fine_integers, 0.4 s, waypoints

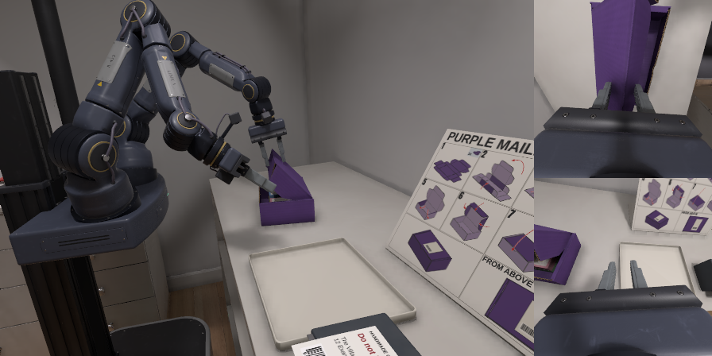R 459 -292 170, 77 -9 -63, 6 -97 22, 26. L 532 -6 162, 18 -2 -98, -97 14 -18, 41. Base. Camera 355 -976 387, 14 95 -28, 98 -17 -8
45917,-29164,17018,26774,2270,12540,2583,53207,-553,16156,-19779,22790,-2030,4098,0,0,0

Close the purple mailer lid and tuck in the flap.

46656,-40658,17132,25562,6674,10585,2583,52394,-476,14386,-19214,21957,-3525,4036,-2,5,-2
